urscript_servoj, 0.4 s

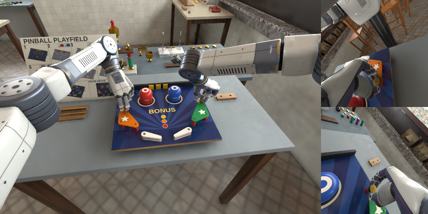R joints 108 31 -121 92 74 -88 122, 611 -242 891, -2 1 -100, 46 -89 -2, 17, tips 15 29 124, 24 61 125, 7 62 125, -10 43 56, -22 42 51. L joints 88 6 -90 30 120 -110 -124, 610 87 893, 0 -1 -100, 89 45 -1, 17, tips 16 -30 124, 24 -62 126, 6 -61 125, -10 -43 55, -22 -42 51. Torso joints 614. Base. Head -7 44. Camera 133 -10 1330, 72 -9 -69, -12 -99 0
servoj([1.8879, 0.5480, -2.1106, 1.6024, 1.2963, -1.5330, 2.1335]) # right
rq_move(209) # right
set_thumb([0.015, 0.029, 0.124]) # right
set_index([0.024, 0.061, 0.125]) # right
set_middle([0.007, 0.062, 0.125]) # right
set_ring([-0.010, 0.043, 0.056]) # right
set_little([-0.022, 0.042, 0.051]) # right
servoj([1.5308, 0.0961, -1.5750, 0.5236, 2.0911, -1.9191, -2.1613]) # left
rq_move(210) # left
set_thumb([0.016, -0.030, 0.124]) # left
set_index([0.024, -0.062, 0.126]) # left
set_middle([0.006, -0.061, 0.125]) # left
set_ring([-0.010, -0.043, 0.055]) # left
set_little([-0.022, -0.042, 0.051]) # left
set_torso([0.614])
set_base([0.000, 0.000, 0.0000])
set_head([-0.1227, 0.7638])

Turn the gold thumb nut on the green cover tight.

servoj([1.8885, 0.5508, -2.1105, 1.6067, 1.2961, -1.5307, 2.1278]) # right
rq_move(186) # right
set_thumb([0.016, 0.023, 0.124]) # right
set_index([0.024, 0.066, 0.125]) # right
set_middle([0.007, 0.067, 0.125]) # right
set_ring([-0.010, 0.044, 0.056]) # right
set_little([-0.021, 0.041, 0.051]) # right
servoj([1.5319, 0.0997, -1.5774, 0.5324, 2.0880, -1.9134, -2.1549]) # left
rq_move(187) # left
set_thumb([0.016, -0.024, 0.124]) # left
set_index([0.023, -0.067, 0.126]) # left
set_middle([0.006, -0.066, 0.125]) # left
set_ring([-0.010, -0.044, 0.055]) # left
set_base([0.000, 0.000, 0.0001])
set_head([-0.1251, 0.7631])
